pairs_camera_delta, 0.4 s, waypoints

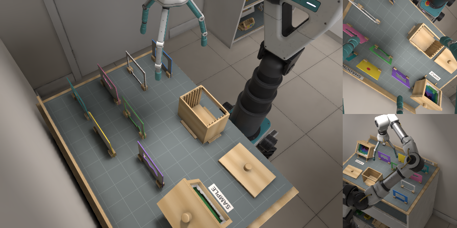R -8 -167 678, -3 54 84, 71 60 -36, 175, tips 0 -95 200, 82 48 200, -82 48 200. Base. Camera 1656, 4 -54 -84

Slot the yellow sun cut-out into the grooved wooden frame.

position x=+0 y=-1 z=+0 rotation rx=+1.4 ry=-21.1 rz=-32.9 grip=-32 thumb thumb_x=+0 thumb_y=+19 thumb_z=+0 index index_x=-16 index_y=-10 index_z=+0 middle middle_x=+16 middle_y=-10 middle_z=+0
